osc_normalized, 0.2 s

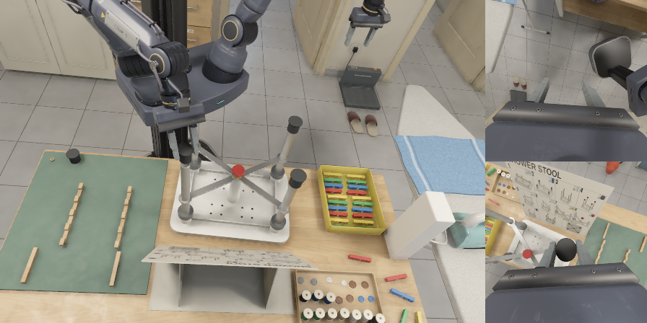R 508 -279 383, 46 -8 -89, -17 -98 0, 38. L 365 506 382, 0 0 -100, -46 -89 0, 65. Base. Camera 981 -544 1061, -44 43 -79, 57 81 13

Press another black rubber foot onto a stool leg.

[0.000, 0.000, 0.000, 0.000, 0.000, 0.000, 0.35, 0.000, 0.000, 0.000, 0.000, 0.000, 0.000, -0.19, 0.000, 0.000, 0.000]
